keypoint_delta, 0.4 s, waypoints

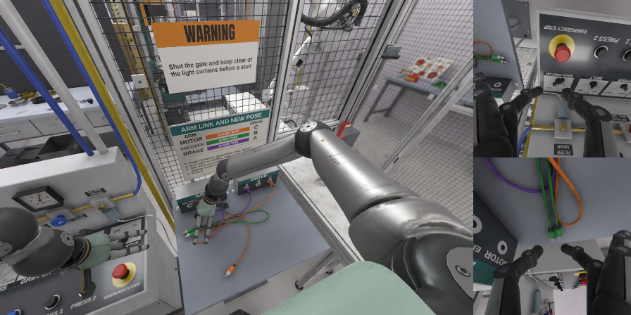R -170 696 362, -45 88 -14, 28 -1 -96, 29, tips 0 -24 145, 23 98 133, 0 22 147, -23 98 133. L -382 559 188, -13 94 31, -93 0 -38, 30, tips 0 25 145, 23 -101 131, 0 -23 147, -23 -99 132. Base. Head -22 42. Camera 1640, 0 67 74, 100 0 0

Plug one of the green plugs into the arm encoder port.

R470534499501499493502500502t500500500i500505496m500500500r500505496 L500500500500501500500500500t500500500i500498498m500500499r500496496 E501500
